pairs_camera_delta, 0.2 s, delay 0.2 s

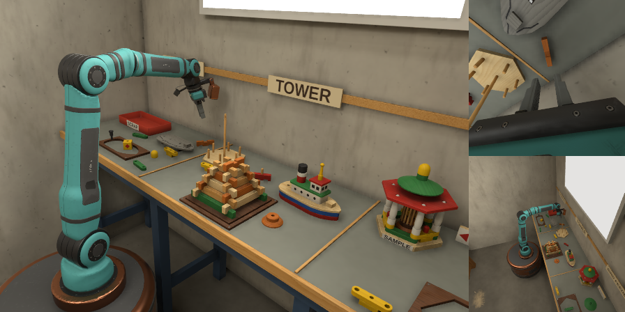R -154 -196 1642, 22 87 44, -30 -37 88, 26. Base. Camera 636, 4 -92 -40

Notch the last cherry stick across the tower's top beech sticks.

position x=-6 y=+68 z=+40 rotation rx=+0.7 ry=+1.0 rz=+0.0 | base forward=+0 left=+0 turn_left=+0.0
